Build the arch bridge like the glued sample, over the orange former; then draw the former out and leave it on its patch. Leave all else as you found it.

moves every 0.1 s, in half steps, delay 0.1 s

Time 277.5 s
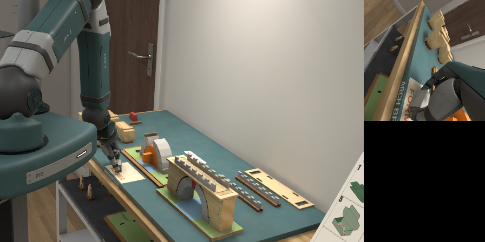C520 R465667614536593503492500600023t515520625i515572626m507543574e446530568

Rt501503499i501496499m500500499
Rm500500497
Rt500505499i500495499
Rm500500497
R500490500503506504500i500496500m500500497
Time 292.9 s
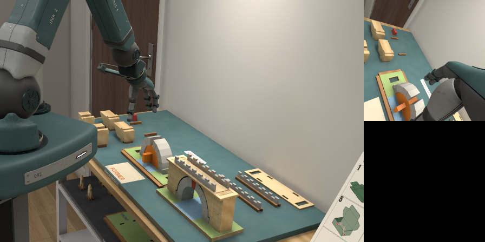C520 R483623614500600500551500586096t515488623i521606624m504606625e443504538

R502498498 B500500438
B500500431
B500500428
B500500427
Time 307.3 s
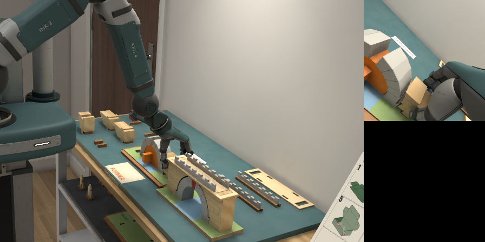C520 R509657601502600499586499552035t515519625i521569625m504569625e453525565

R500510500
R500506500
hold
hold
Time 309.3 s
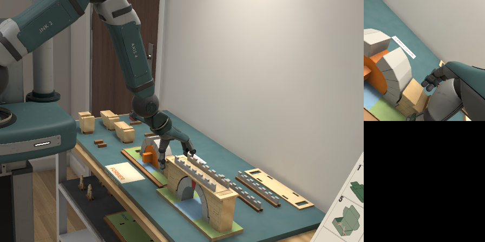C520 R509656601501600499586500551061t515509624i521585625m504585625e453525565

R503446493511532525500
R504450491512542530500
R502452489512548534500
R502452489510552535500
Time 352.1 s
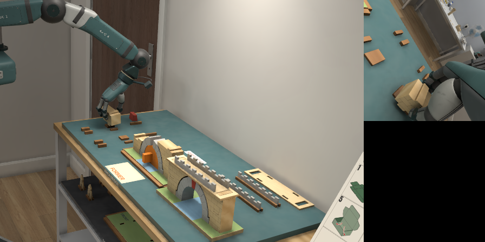C520 R449658702493596527423511438035t515519625i522569626m504569626e399559686

R499486496532452484500
R500486498530450485500
R500486498527448483500
R500486500525448481500
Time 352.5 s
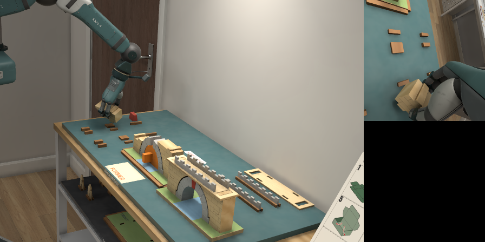C520 R449655702490588547452537421035t515519624i522569626m504569626e395545682

R502486500523448480500
R502486500521446480500
R502486500517444479500
R502486502515444479500
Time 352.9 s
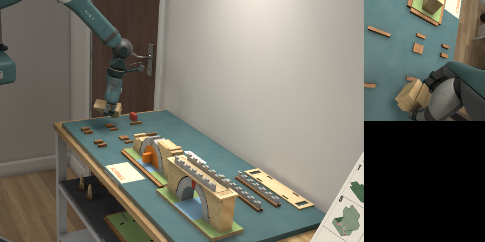C520 R449652702481581556493556417035t515519624i522569626m504569626e391536680

R501486504510446478500
R501486504508446478500
R501484504506444477500
R501484504504444477500
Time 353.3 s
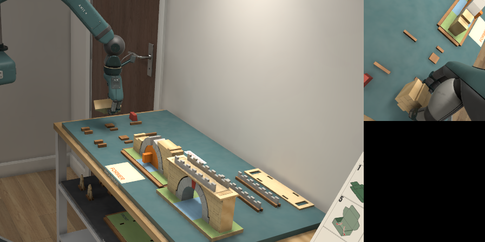C520 R449649703471580553535560429035t515519624i522569626m504569626e387529678

R501484504502444475500
R501484506500444476500
R499484506496444476500
R499482506495446474500
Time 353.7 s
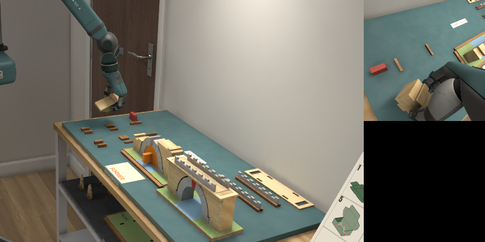C520 R449646703466585541572551453035t515519624i522569626m504569626e383524677

R497484507493446475500
R495484507491446475500
R495484507489448474500
R495484507487448472500
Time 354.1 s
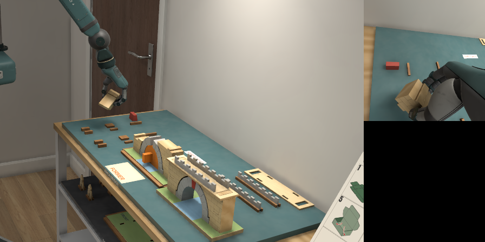C520 R449642704470593522593534485035t515519624i522569626m504569626e379520677

R494484509485448472500
R492486510483448473500
R493486507481450473500
R493486505481454473500
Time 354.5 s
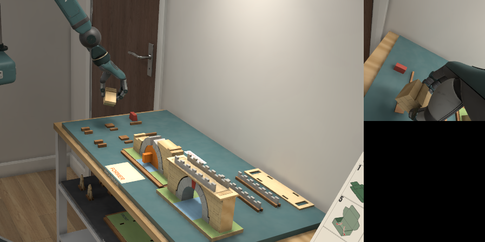C520 R448639705486599502597513521035t515519624i522569626m504569626e375515678

R493488505483460475500
R493492505486468480500
R497494505492482489500
R498498502497494496500
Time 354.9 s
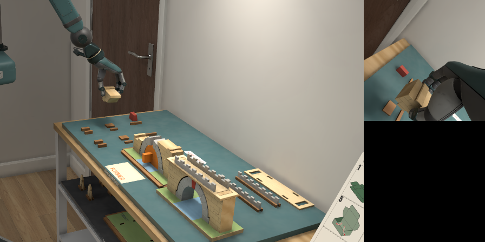C520 R448637705504599488589502546035t515519624i522569626m504569626e372513678

hold
hold
hold
B506500500
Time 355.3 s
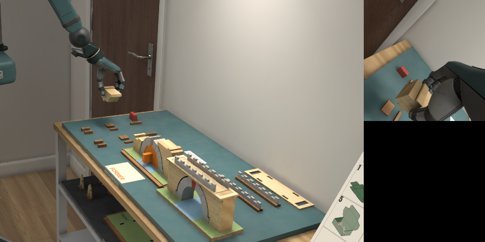C520 R448637706508599486586500551035t515519624i522569626m504569626e372513679

B517500500
B529500500
B540500500
R502498498 B549500500
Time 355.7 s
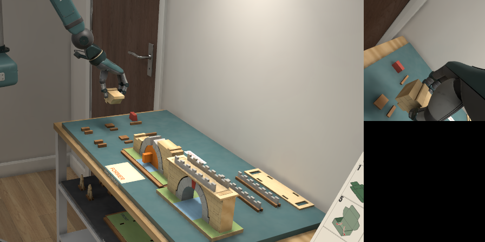C520 R452637698508599486586500551035t515519624i522569626m504569626e375513673

B556500500
B561500500
R500500498 B564500501
B565500501
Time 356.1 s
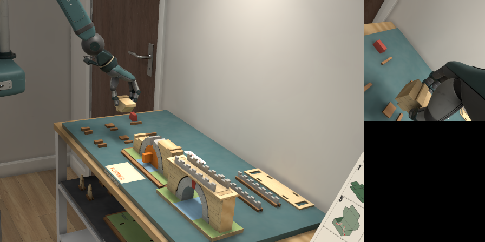C520 R465637676508599486586500551035t515519624i522569626m504569626e387513652

B562500500
B557500500
B550500500
B542500500
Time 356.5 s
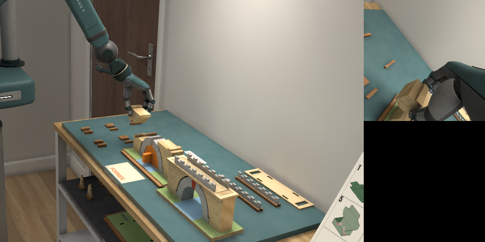C520 R479637654508599486586500551035t515519624i522569626m504569626e401513629

B531500500
B520500500
hold
hold
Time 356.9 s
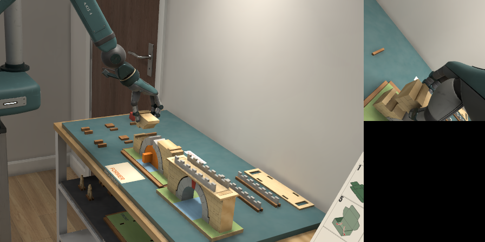C520 R485637643508599486586500551035t515519624i522569626m504569626e408513617

hold
hold
Rt500515497i499490497m501494498
hold
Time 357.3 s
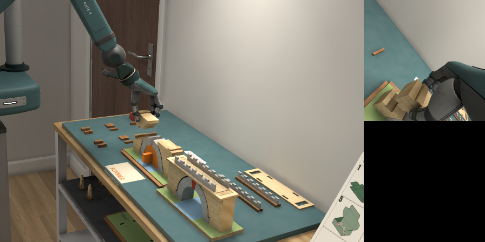C520 R484637643508599486586500551035t515519624i522569626m504569626e408513617

hold
hold
hold
R498514502500498500500
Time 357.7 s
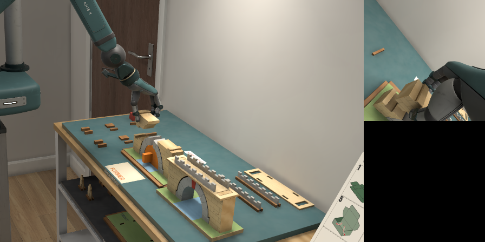C520 R484637643508599486586500551035t515519624i521568625m505569626e408513617

R497528507500496498500
R497530507
R496524503
R498516500
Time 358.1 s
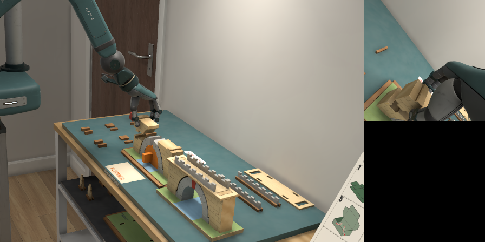C520 R484642645509599486585500552035t515519624i521568625m505569626e411515618

R500512500
R500506502
R500502500
hold
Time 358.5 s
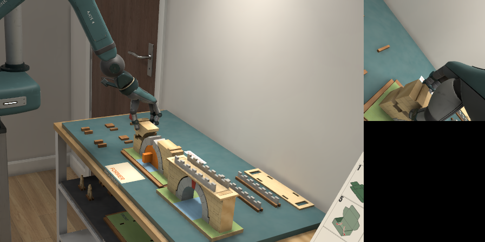C520 R484644645509599486585499552035t515519624i521568625m505569626e413517619

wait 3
R498500500
R500502500
R500506498500502502500
R500508498
R500508500502502500500
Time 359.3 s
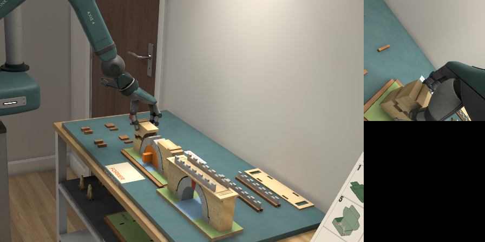C520 R484645645509599486585500552035t515519624i521568625m505569626e413518619

R500508500
R500508500
R500508500t502515497i499491498
R500506500
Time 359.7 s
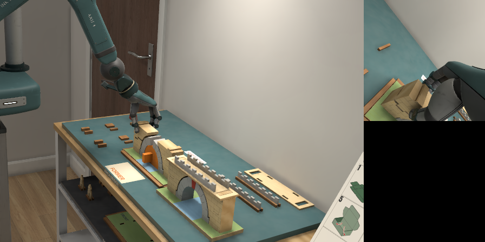C520 R484647645509599487586499551035t515519624i521568625m505569626e414519619

R500504498
hold
hold
hold
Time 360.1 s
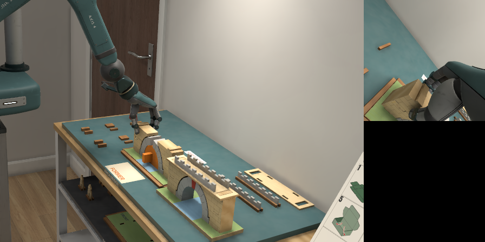C520 R484648645509599487586499551035t516519624i520569625m505569625e415520619

Rt500508499i500495499m500497499
Rt499500500i500499500m500499500
Rt500498500i500502500m500502500
Rt500496500i500504500m500504500
Rt500491500i500513500m500514500
Rt500488500i500516500m500516500
Rt500494500i500511500m500511500
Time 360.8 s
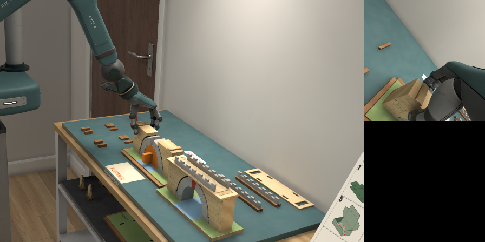C520 R484648644509599487586499551044t515514624i521574626m505574626e415520619

Rt500499500
hold
hold
R498490500
R498474502
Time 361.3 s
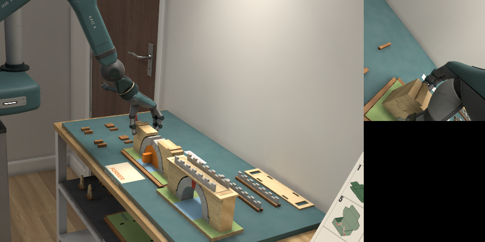C520 R484648644509599487586499551061t515509625i521585626m505585626e415520619

R499450508498494498500t500501500i500499500m499499500
R503428518493484493500
R511430539489474486500
R520450567487464482500
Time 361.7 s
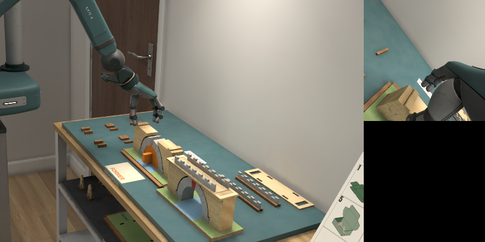C520 R484638646512598485583499556060t515509625i521584626m504584626e409514618

R530472588484460478500
R534490598484460478500
R534498600486460476500
R532502600485462474500
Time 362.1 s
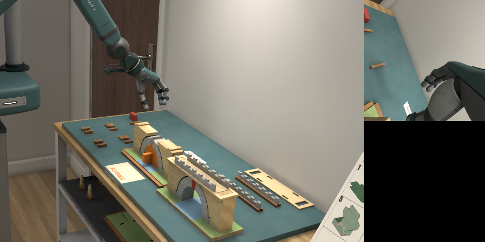C520 R491631663531593480563495577059t515510625i521584626m504584626e408515624

R532510598485464474500
R530522598485464474500
R525542585485468474500
R517568562487472474500
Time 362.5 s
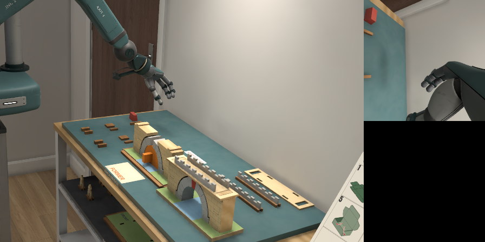C520 R500633684553583482538496592059t515510625i521584626m504584626e412524634

R509566539490480479500
R503536518496490489500
hold
R496500499500500500500
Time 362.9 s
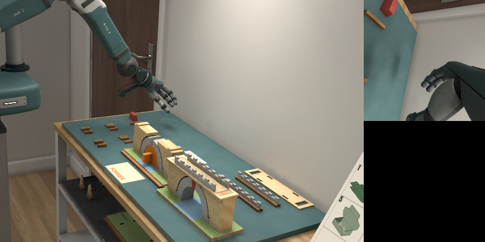C520 R503644694567573485524499597059t515510625i521584626m504584626e417535641

hold
hold
Ri500501500m500499499
Rt500495501i499506501m500488496
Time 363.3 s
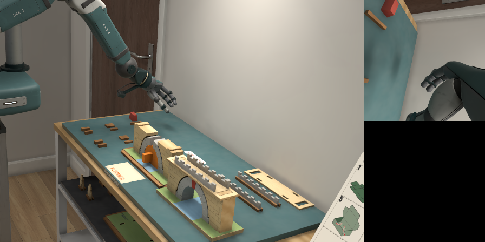C520 R503644694567573485523499597059t515510625i521584626m504584626e417535641

Rt500488500i497514500m501470480
Rt500482499i495516499m502464462
Rt501487499i496515497m502472458
Rt500490499i497509498
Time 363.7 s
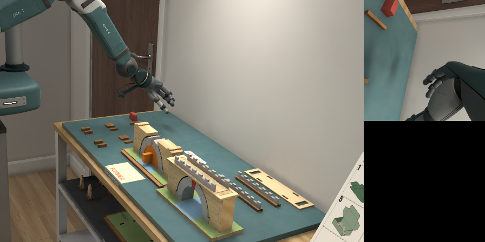C520 R503644693567573485523499597061t515500625i518596626m505556607e417535641

Rt500494499
Rm500499494
Rm500500495
B500500496
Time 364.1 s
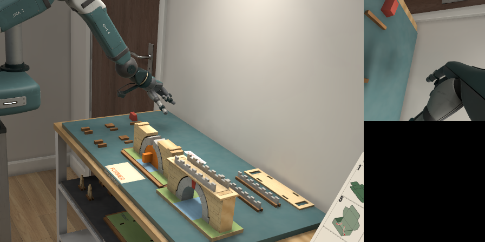C520 R503644693567573485523499597071t515489623i515606624m506543578e417535641

Rt500499500 B500500488
B500500482
B500500486
B503500494
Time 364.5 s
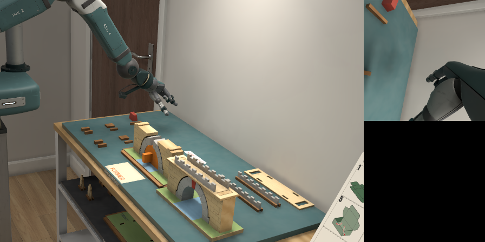C520 R505644689566573483526499596072t515488623i515605624m506543574e418535639

B511500500
B522500501
B532500501
B542500501
